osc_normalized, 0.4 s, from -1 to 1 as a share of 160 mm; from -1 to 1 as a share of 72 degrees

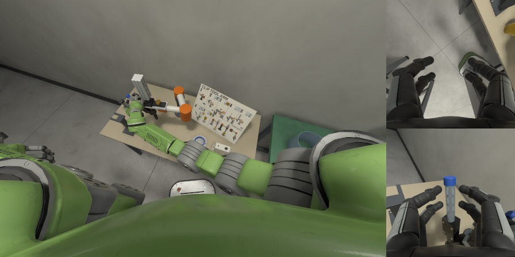R 625 309 1047, 88 32 -35, 46 -78 43, 32, tips 18 -24 147, 18 24 146, -18 24 146, -18 -24 146. L 267 616 1119, 0 0 -100, 44 -90 0, 65, tips 18 40 146, 18 -40 146, -18 -40 146, -18 40 146. Base. Camera 96 -1 1657, 45 -4 -89, -9 -100 0

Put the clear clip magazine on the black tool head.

[-0.106, -0.002, 0.108, -0.001, 0.001, 0.007, 0.48, 0.000, 0.000, 0.000, 0.000, 0.000, 0.000, 0.000, 0.000, 0.000, 0.000, 0.000, 0.000, 0.000, 0.000, 0.000, 0.000, 0.000, 0.000, -0.49, 0.000, 0.105, 0.000, 0.000, -0.103, 0.000, 0.000, -0.099, 0.000, 0.000, 0.102, 0.000, 0.000, 0.000, 0.000]
